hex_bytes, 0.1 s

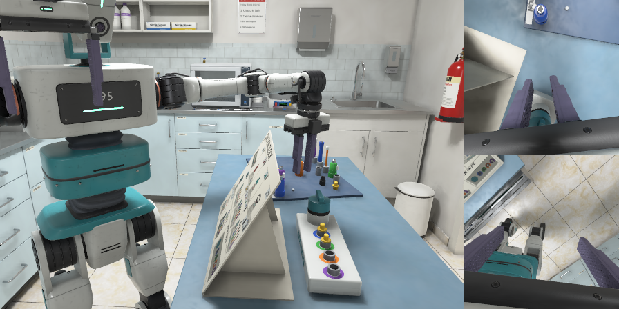R -310 90 593, 0 100 0, -79 0 -62, 128. L 214 339 951, -3 100 5, 90 0 44, 30. Base. Camera 495, 0 30 95, 100 -1 0

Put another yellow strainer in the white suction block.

80080080080080080000091A87782A7F67F7804C4E800800800
